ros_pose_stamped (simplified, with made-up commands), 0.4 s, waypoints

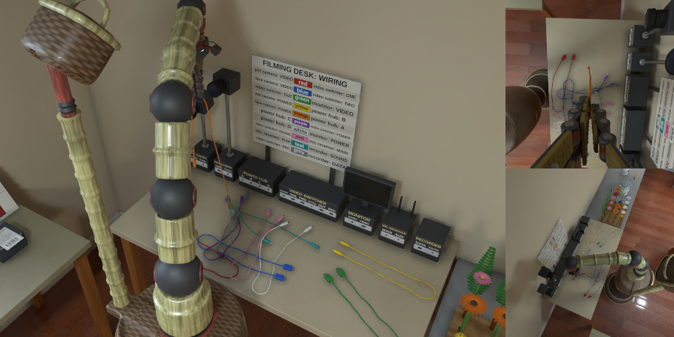R 550 296 1428, 0 0 -100, 100 7 0, 3. Base. Camera -595 -626 2271, 66 41 -63, 52 -85 -1
pose: {position: {x: 0.5503, y: 0.2961, z: 1.4281}, orientation: {x: -0.681, y: -0.733, z: 0.000, w: 0.002}}
gripper: {position: 0.0026}
base: {forward: 0.0000, left: 0.0000, turn_left: 0.000}

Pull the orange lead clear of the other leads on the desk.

pose: {position: {x: 0.5501, y: 0.2961, z: 1.4285}, orientation: {x: -0.681, y: -0.733, z: 0.000, w: 0.001}}
gripper: {position: 0.0000}
